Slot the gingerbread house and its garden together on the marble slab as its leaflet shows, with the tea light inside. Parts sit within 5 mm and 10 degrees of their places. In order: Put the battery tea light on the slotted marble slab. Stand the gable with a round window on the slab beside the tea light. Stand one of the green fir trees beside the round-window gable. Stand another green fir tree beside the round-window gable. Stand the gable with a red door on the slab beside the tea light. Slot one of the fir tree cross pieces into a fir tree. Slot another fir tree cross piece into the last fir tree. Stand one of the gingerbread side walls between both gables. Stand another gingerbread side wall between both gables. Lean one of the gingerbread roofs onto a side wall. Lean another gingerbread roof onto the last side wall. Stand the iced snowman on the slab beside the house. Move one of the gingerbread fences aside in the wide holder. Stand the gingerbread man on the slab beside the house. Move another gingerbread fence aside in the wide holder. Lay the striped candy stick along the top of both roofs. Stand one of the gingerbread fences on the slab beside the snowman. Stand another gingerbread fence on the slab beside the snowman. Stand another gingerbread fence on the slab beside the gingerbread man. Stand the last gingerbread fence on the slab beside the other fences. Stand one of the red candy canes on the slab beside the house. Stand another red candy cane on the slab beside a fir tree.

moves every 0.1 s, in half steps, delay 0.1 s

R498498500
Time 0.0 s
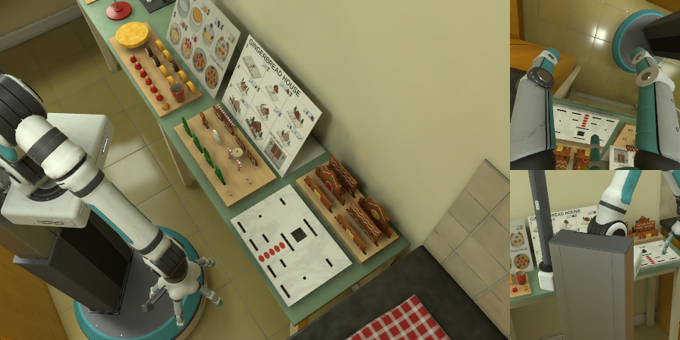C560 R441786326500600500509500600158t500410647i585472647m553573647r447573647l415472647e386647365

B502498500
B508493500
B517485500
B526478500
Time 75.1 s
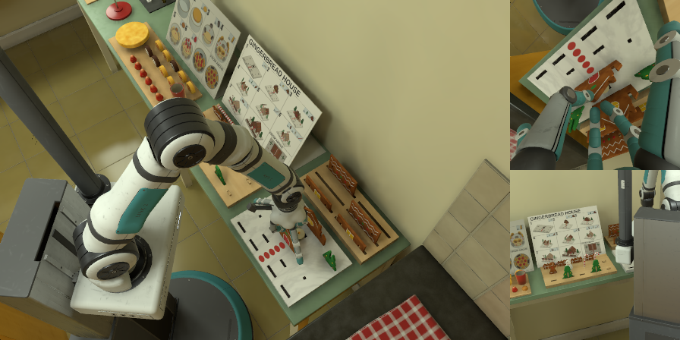C560 R507803377502600500585499553018t500483647i612464629m510514646r490514646l387464629e456653355

R449484550500508502500
R438504563500510502500
R429516572502512500500
R424520577502512500500
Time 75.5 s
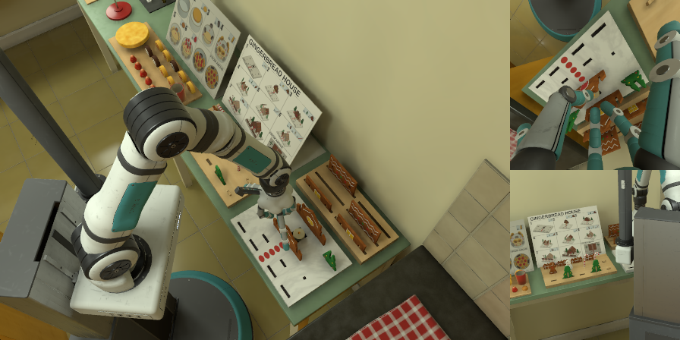C560 R498801387501600499587499549018t500483647i612464629m510514646r490514646l387464629e451651359

R422520577502512502500
R422520579502512502500
R422520579502512500500
R422518579502512500500
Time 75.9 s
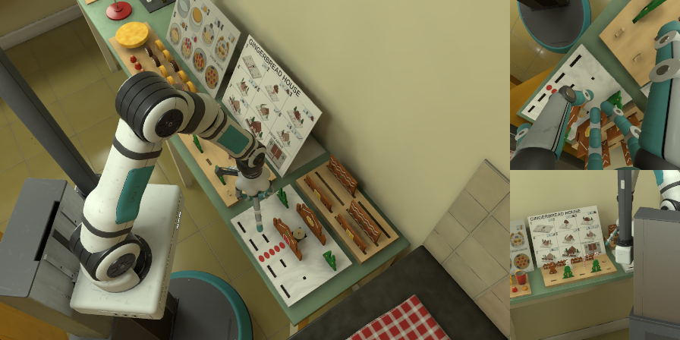C560 R482805404501600500591499540019t500483647i612464629m510514646r490514646l387464629e446653369

R424518577502514502500
R426520576502514502500
R428520574502512502500
R436518565502510500500
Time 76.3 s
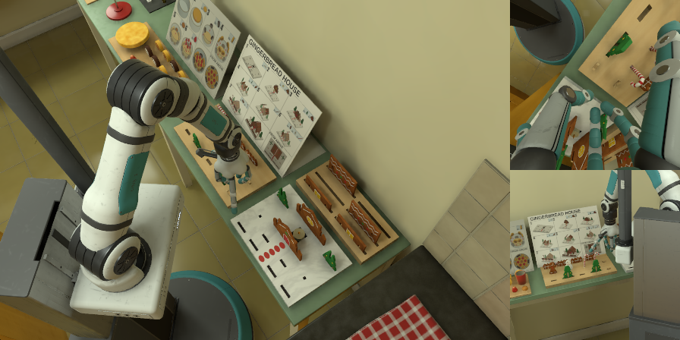C560 R466810421500600499595500531019t500483647i612464629m510514646r490514646l387464629e439657381

R449518550502508500500
R468518530
R486516514
R496512503
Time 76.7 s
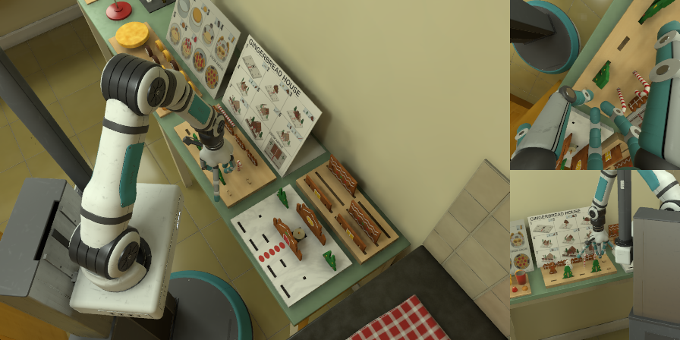C560 R454815432501600500597500526019t500483647i612464629m510514646r490514646l387464629e434662389

R498504500
R498500500
hold
R500500498500502500500
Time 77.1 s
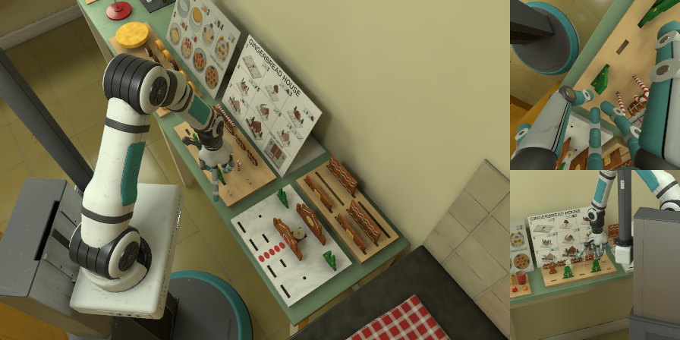C560 R454816433500600500597500526019t500483647i612464629m510514646r490514646l387464629e434662390

hold
hold
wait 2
R498504498
R498514498
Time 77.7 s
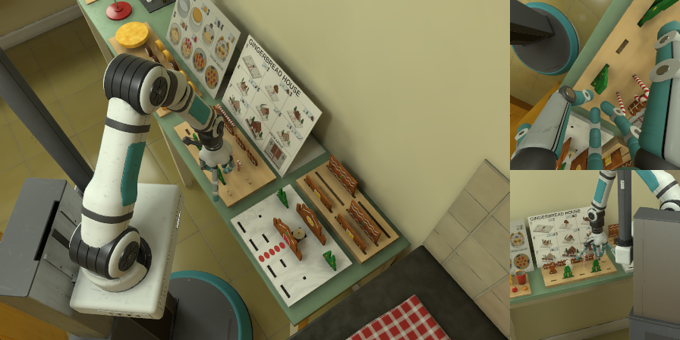C560 R454816433500600500597500525019t500483647i612464629m510514646r490514646l387464629e435663390

R498526498
R500536498
R500542498500498500500
R498542498
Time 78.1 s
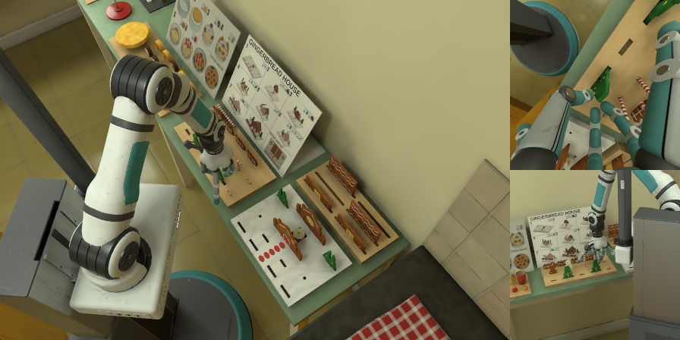C560 R454823433500600500597500525019t500483647i612464629m510514646r490514646l387464629e436666393

R498538498
R499532496t500502500m499499500r501499500
R500522498t500502499m499498499r501498499
R500512498t500506497i497501503m497496498r503496498l503501502
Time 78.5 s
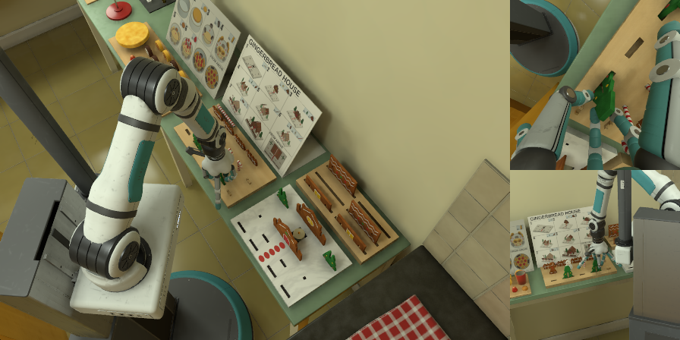C560 R454831433500600500597500526016t500484646i612464629m509513646r491513646l387464629e438674398

R498506498t500502500i501500500m499498500r501498500l500500499
Rt500503501m498497501r502497501
hold
Rt500504500m498496500r502496500
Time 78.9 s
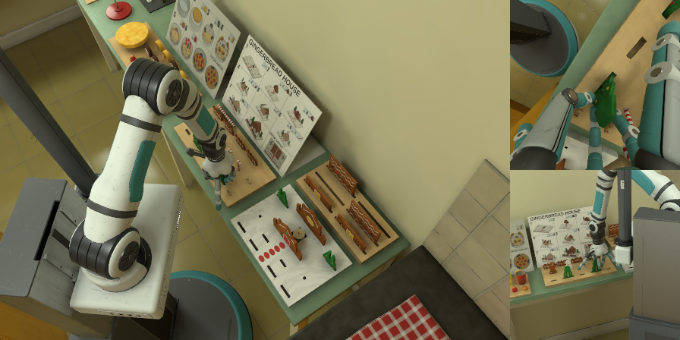C560 R454832433500600500597500526010t500487646i612464630m508511647r492511647l388464629e438674399

Rt500505500m497495500r503495500
Rt500503500r501499499
Rt500502499m498498498r502498498
Rt500506495i499500500m496495495r505495495l501500501
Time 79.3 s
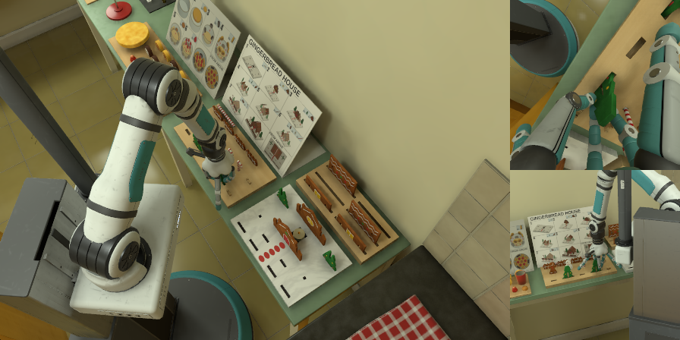C560 R454832433500600500597500526006t500490648i611464631m507508648r493509648l388464629e438674399

Rt500511493i496501503m494492493r507492494l503501503
R500496498t500508495i494502505m494494495r505494496l506502505
R500490498i495501504l506502505
R500480498i497501503l506502505
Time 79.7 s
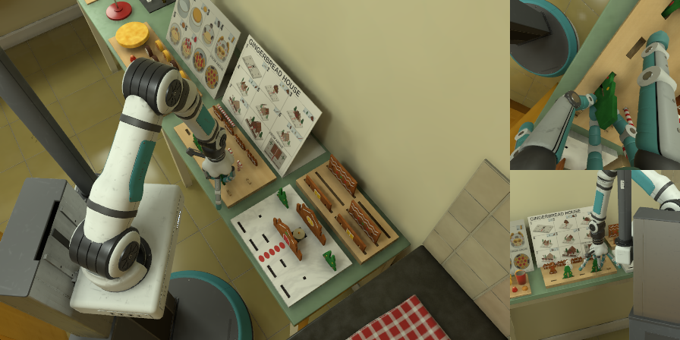C560 R454832433500600500597500526004t500491646i604467637m507508647r493508646l392465632e438674399

R502462496500498500500i498500501l506502504
R509442491500496500500i498500501l506502504
R525422477500488500500i497501502l506502504
R541410463500478500500i496502503
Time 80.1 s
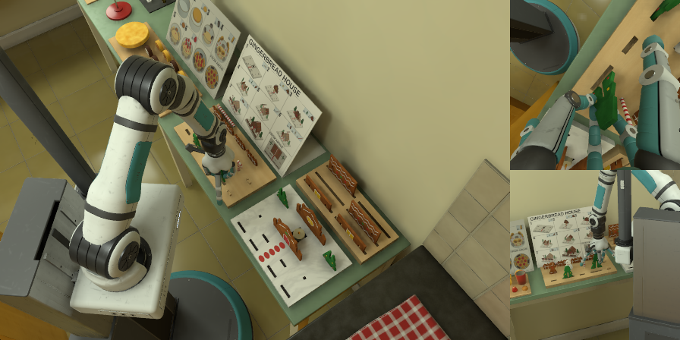C560 R457820431500600500595500530004t500491646i600467640m507508647r493508646l399467638e437665391

R563412445500468500500m494493495l504501503
R579424435500460500500t500509495i498501501m494492495r506493496l504501503
R585444428498456500500t500510494m493491494r507492495l504501503
R587464428498456500500r507492494l505502503
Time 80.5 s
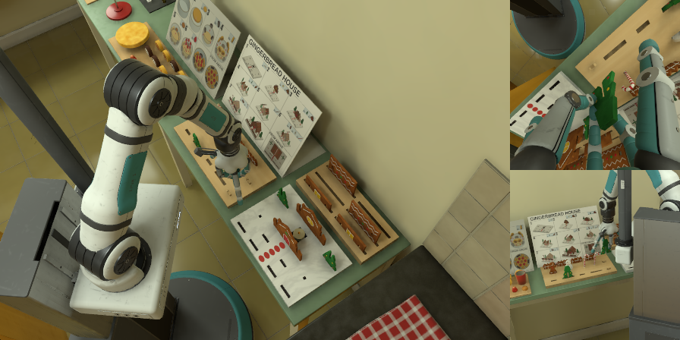C560 R470805420500600501586500551004t500491646i596469642m507508647r493508647l403469641e439655379

R588476426498456500500i498500501m492491493l506502503
R590480426498456500500i497501501l506502503
R590480426498454498500
R588482426500454498500i497501501
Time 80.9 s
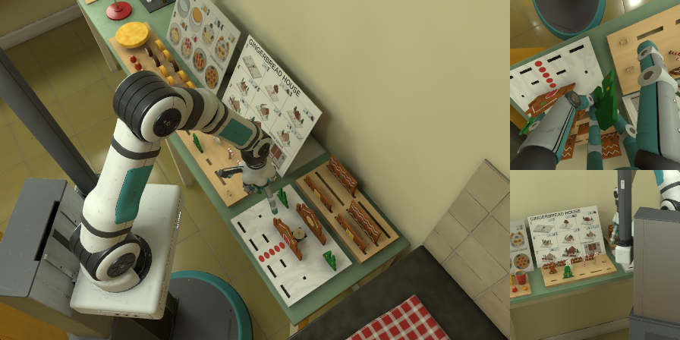C560 R489800405499600500565500576004t500491646i594470643m507508647r494508646l410471644e446652368

R588482426498456500500i496501502
R588482426498456500500
R587480428498456498500
R587480428500456498500
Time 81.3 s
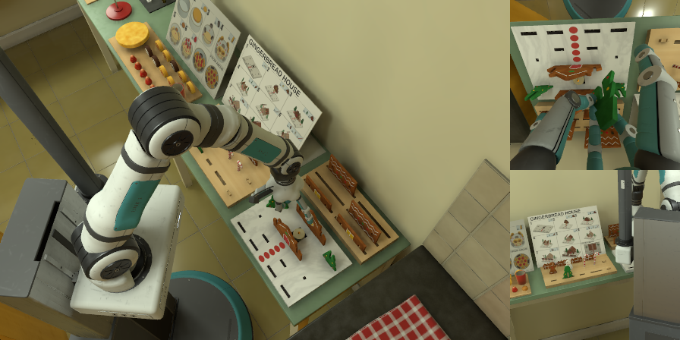C560 R508796389499600500536500593004t500491646i590471645m507508647r494508646l411471645e453653359

R587480428500454498500
R588484426498454498500
R585494428498456498500
R583508430498458500500
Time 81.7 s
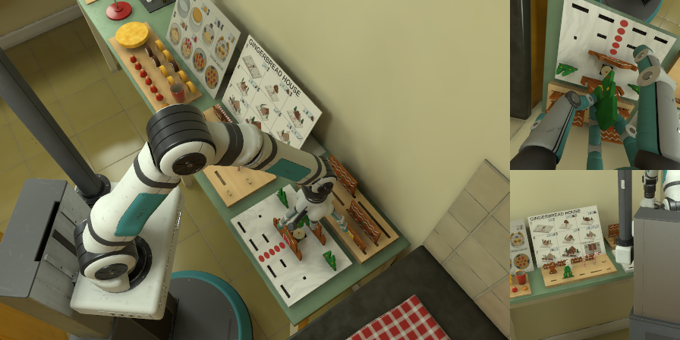C560 R527793374500600500503500600004t500491646i589471645m507508647r494508646l411471645e460655351

R572528438500462500500
R556548451500470498500
R536552468500480498500
R518546482498490498500
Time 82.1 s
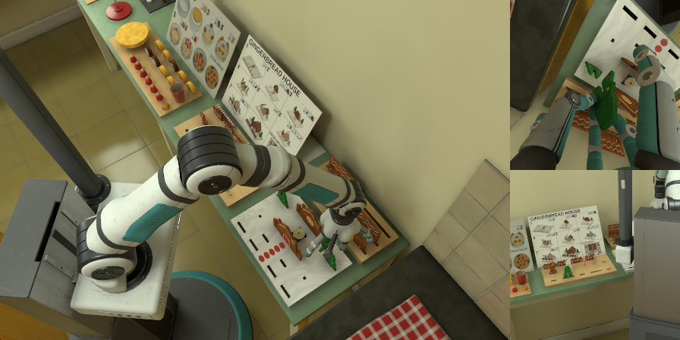C560 R542800363499600500478499598004t500491646i589471645m507508647r494508646l411471645e471664347

R505530493498496498500
R498518498
R498506498
R496502498
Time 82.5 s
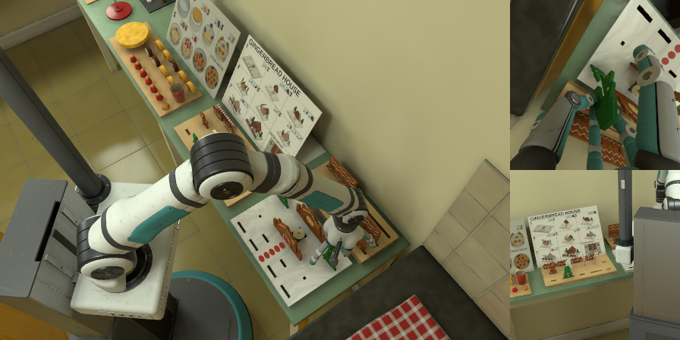C560 R544807361500600500475500597004t500491646i589471645m507508647r494508646l411471645e476669346

hold
R498500500
Rr507494495
hold
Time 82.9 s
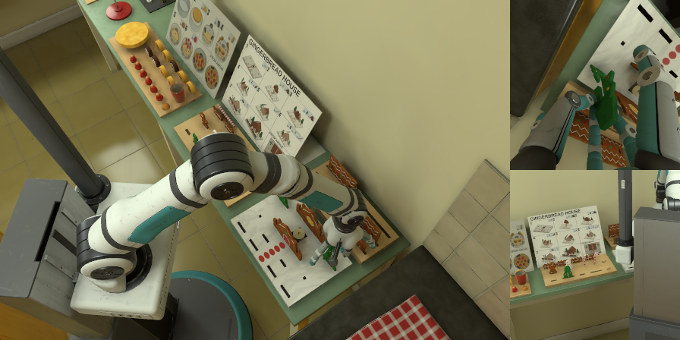C560 R544807361500600500475500597004t500491646i589471645m507508647r494508646l411471645e476669346

hold
R496498498504500499500
R497500496508500499500
R497502496512500499500
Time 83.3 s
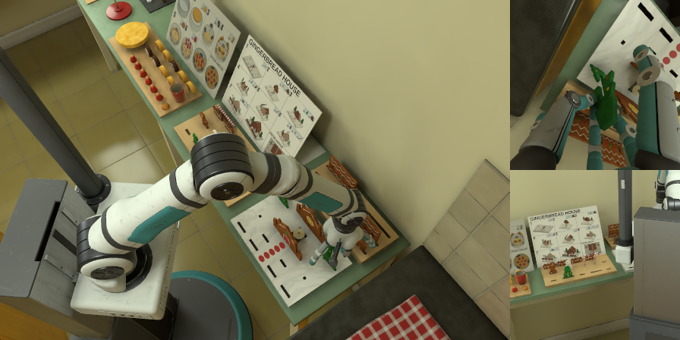C560 R544807361500600502475499597004t500491646i589471645m507508647r494508646l411471645e476669346

R497504496514500500500
R497502496510500499500
R498502498
R498502500
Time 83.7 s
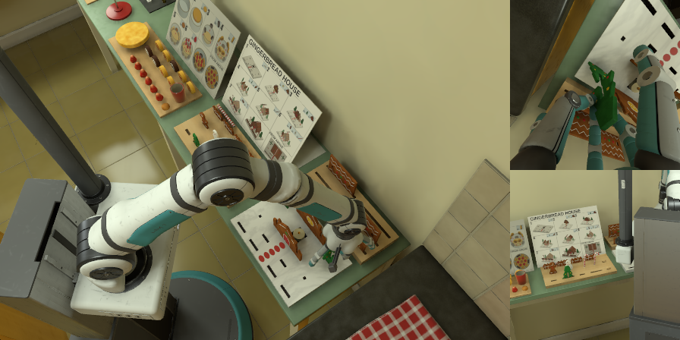C560 R543808361501600509475491596004t500491646i589471645m507508647r494508646l411471645e477669344

R498508500
R498516498
R498522498
R498528498
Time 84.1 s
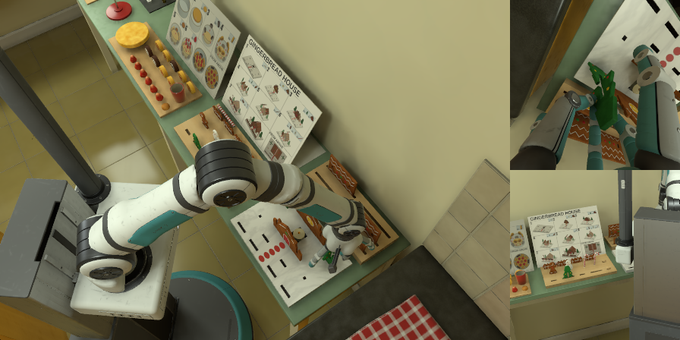C560 R544811361501600509475491596004t500491646i589471645m507508647r494508646l411471645e478671344

R498532498
R498532498t501510494m491491492
R498532498
R496532498500500498500
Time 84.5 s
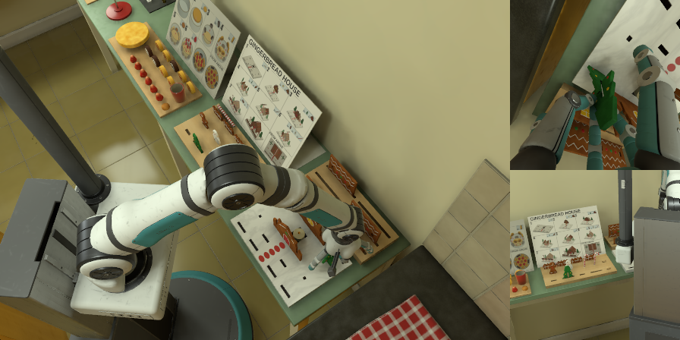C560 R544818361500600509475491596004t500491646i589471645m507508646r494508646l411471645e481675344

R496534498
R498532498
R498532500
R498524500
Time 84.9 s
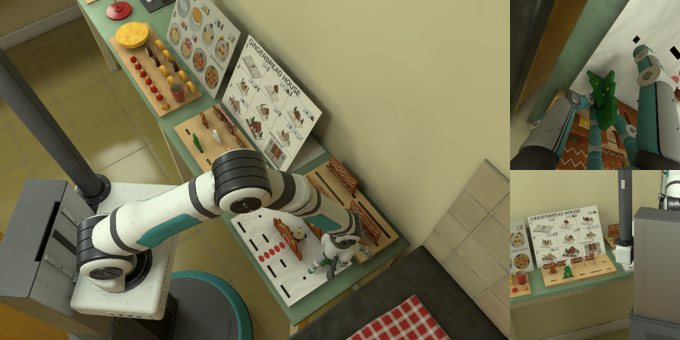C560 R544826361501600509475491596004t500491646i589471645m507508646r494508646l411471645e484680345

R498516498
R498508498
hold
hold
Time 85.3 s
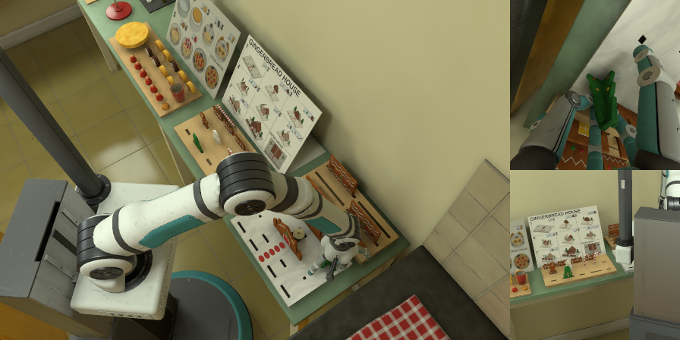C560 R544829361501600509475491596004t500491646i589471645m507508646r494508646l411471645e485683345

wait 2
Rt501510494
Rt501510494
Rt501510494r506494495
Rt501510494
Rt501510494
Rt501508496m493493495r505495497
Rt500503499m498498499r502498499
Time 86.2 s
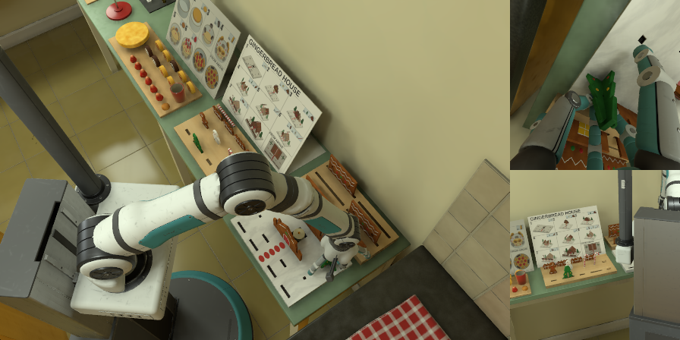C560 R544829361501600509475491596004t500491646i589471645m507508646r494508646l411471645e485683345

Rt500499500m501500500r500501500
Rm500500499
Rt500499499m500500499r500501499
Rm500501499r499501499
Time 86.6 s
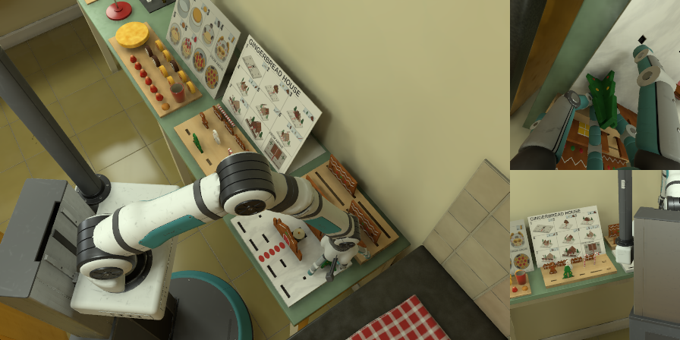C560 R544829361501600509475491596007t500489646i589471645m508509647r493509647l411471645e485683345

Rt500497500m501502500r498502500
Rt500494500i508497496m503505500r497504500l492497496
Ri513496492l487496492
Ri516495489l487496492
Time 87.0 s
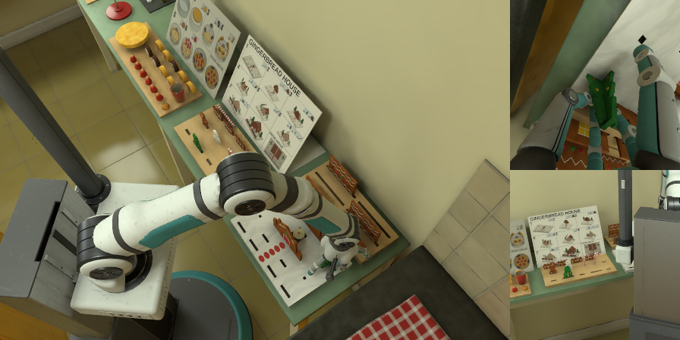C560 R544829361501600509475491596012t500486646i591470645m509511646r491511646l409471644e485683345

Ri513496491m500501500l487496491
Ri511496492
Rl493498495
Ri504499497l494498495
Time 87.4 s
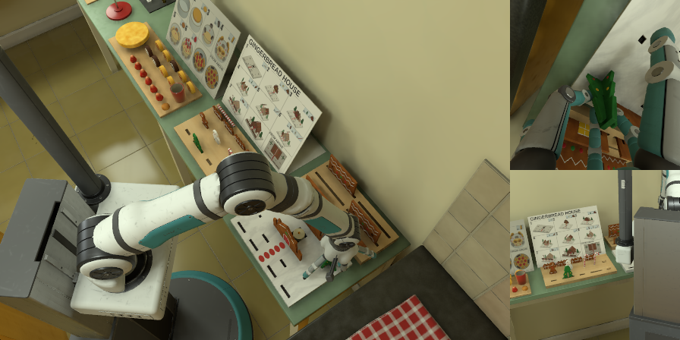C560 R544829361501600509475491596018t500483646i609465633m510514646r490513646l394465634e485683345

hold
Ri501500499
R498490498
R498480498i502499498
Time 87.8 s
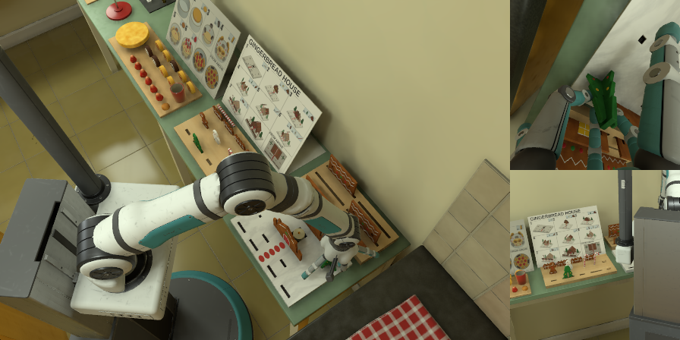C560 R544829361501600509475491596018t500483646i611464631m510514646r490513646l388464630e485683345

R498460498
R498442500
R496424501i501500499
R489416505500502500500
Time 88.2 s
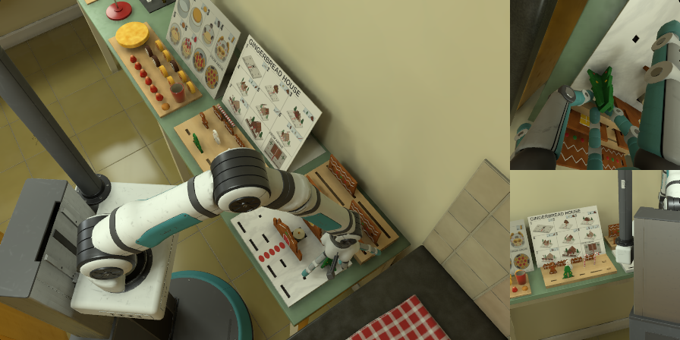C560 R544822361501600509475491596018t500483646i613463629m510514646r490513646l388464630e482678345

R477416519500506500500
R461426536500508502500
R441450555500512502500
R427474570498516502500i502499498
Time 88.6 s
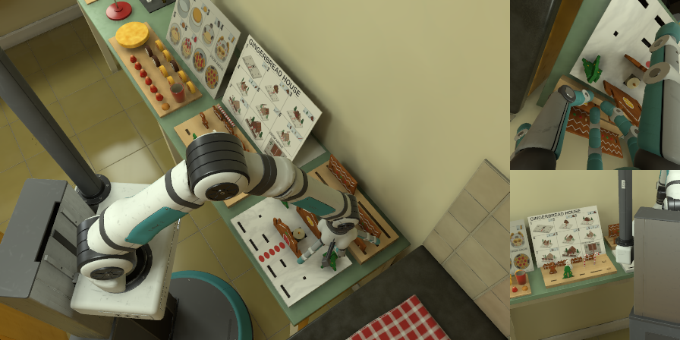C560 R539805366502600509479492597018t500483646i611464631m510514646r490513646l388464630e473665346

R418492579498518502500
R416502580498520500500
R416508580500520500500
R416508580500518502500
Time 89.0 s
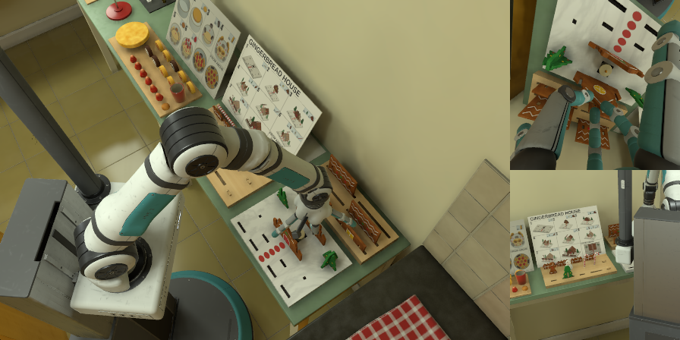C560 R523803382503600507492493599018t500483646i613463629m510514646r490513646l388464630e464659354

R416506578500518502500
R416506580500520502500
R414508580500520502500
R414508580500518502500
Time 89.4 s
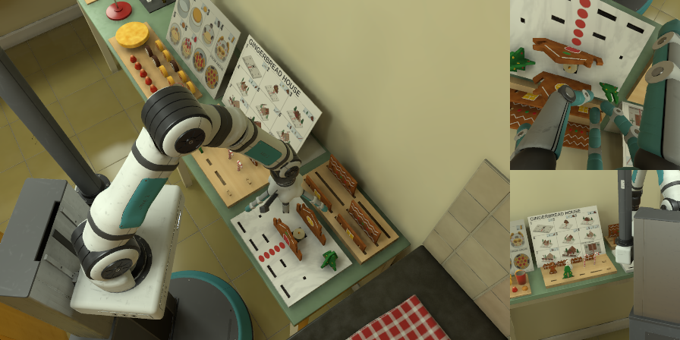C560 R505805399503600505506494600018t500483646i613463629m510514646r490513646l388464630e456657364

R416506578500518502500
R416506580500520502500
R416508580500520502500
R416508580500518502500
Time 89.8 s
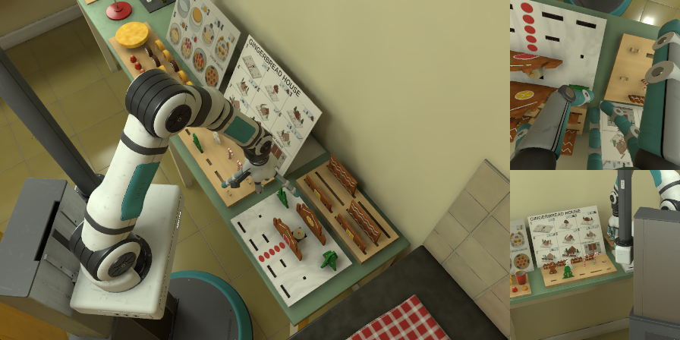C560 R485807419503600504522496597018t500483646i613463629m510514646r490513646l388464630e446658377

R416506580500518502500
R416506580500520502500
R416508580500520502500
R416508578500520502500
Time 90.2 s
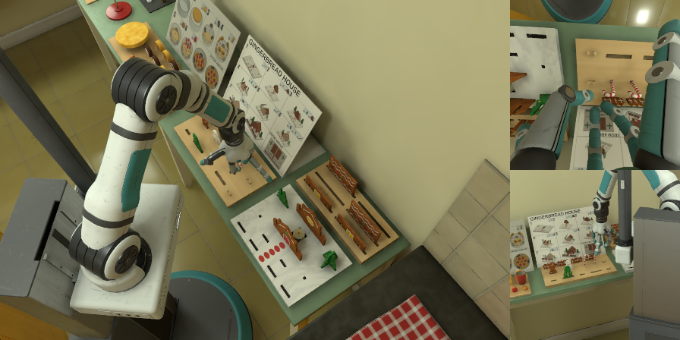C560 R469808434502600502534497594018t500483646i613463629m510514646r490513646l388464630e439660385

R416508578500518502500
R418506581500518502500
R418506581500520502500
R418506579500520502500
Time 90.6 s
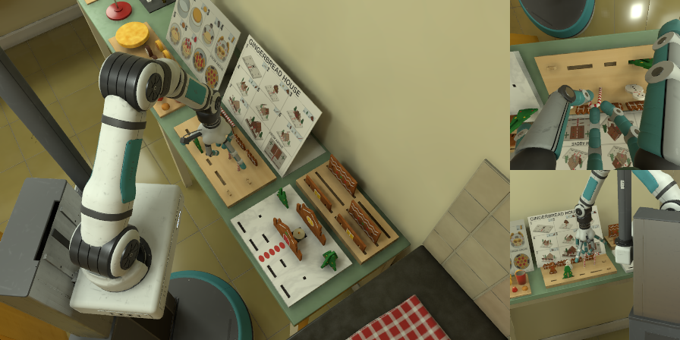C560 R451810452502600501547498588018t500483646i613463629m510514646r490513646l388464630e430665394

R418508577502518502500
R422508573502516502500
R436510561500514502500
R454512545500510502500
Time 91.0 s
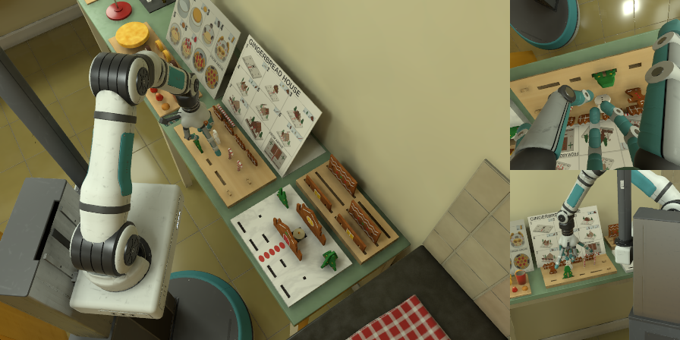C560 R434812469501600500559499581018t500483646i613463629m510514646r490513646l388464630e421672403

R475512523502506502500
R491510509
R498508500
R500504500
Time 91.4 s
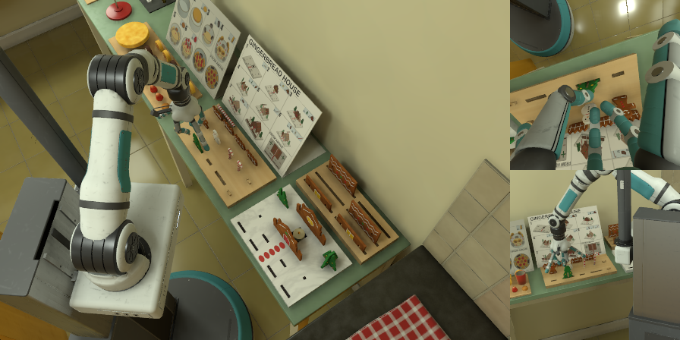C560 R427815475500600500563500577018t500483646i613463629m510514646r490514646l388464630e418677406

hold
hold
hold
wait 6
R502506496
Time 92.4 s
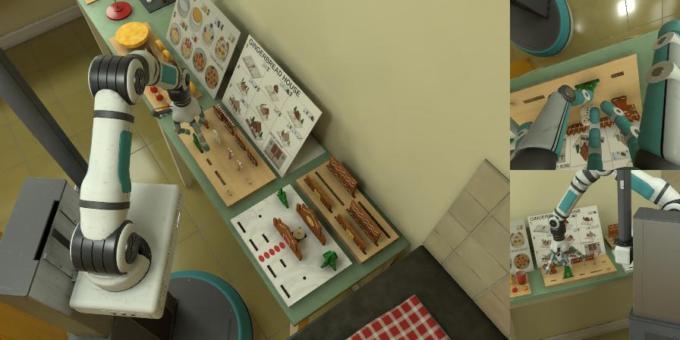C560 R427816475500600500563500578018t500483646i613463629m510514646r490514646l388464630e418677407

R502514496
R500528498
R500538498
R500542496
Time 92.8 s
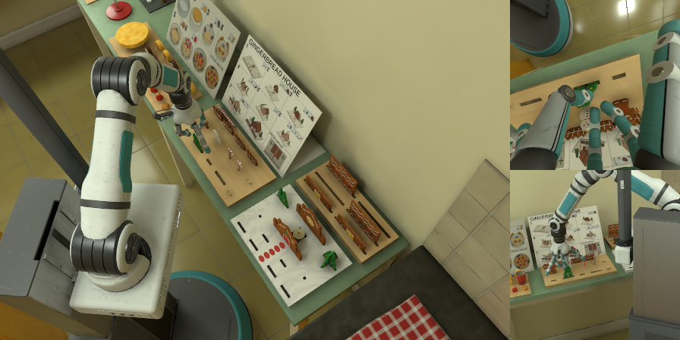C560 R427821475500600500563500578018t500483646i613463629m510514646r490514646l388464630e418680408

R500542496500502500500
R500538498
R498532498500500500500m499499500r501500500
R500522498
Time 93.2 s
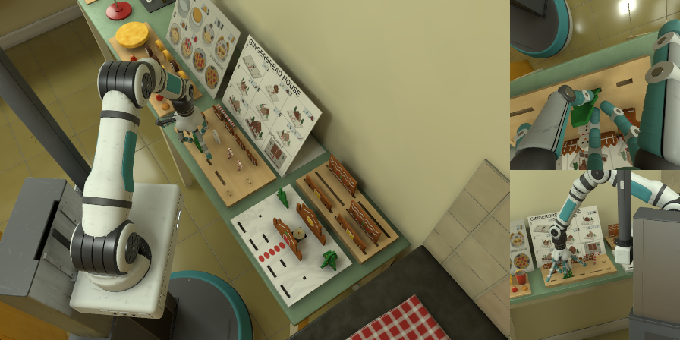C560 R427830475500600500564500577018t500483646i613463629m510514646r490514646l388464630e418686411

R500512498t500503498i498501502m498497498r502497498l502500502
Rt500502500i499500500m499498500r501498500l499500500
Rt500503501m498497501r502497501
Ri501500499m498498501
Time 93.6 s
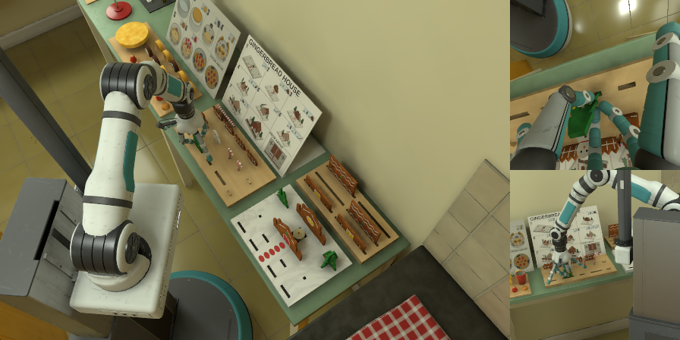C560 R427832475500600500564500577014t500485645i611464630m509512646r491512646l387463629e419689413

Rt500503501m497496500r503497500
R500500498t500504500m497496500r503496500
Rt500505500m497496500r503496500
Rt500502500m499500500r504495500
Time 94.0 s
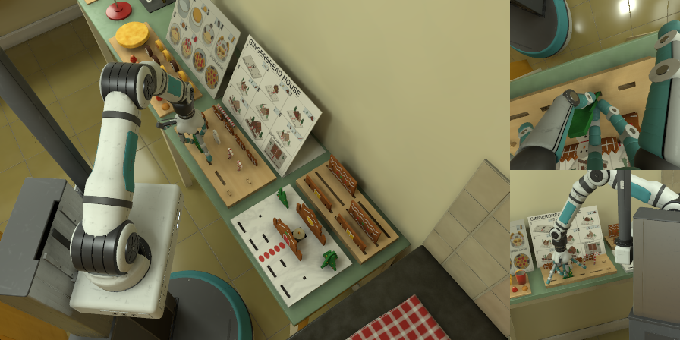C560 R427832475500600500564500577007t500488647i613463629m507509648r493509647l389464631e419689413

Rt500500499m499500499r505494502
Rt500505497i499500501m496495497r504495497l499499499
Rt500510495i494502505m493491495r506493492l502500502
Rt500510495m493492495l506502505
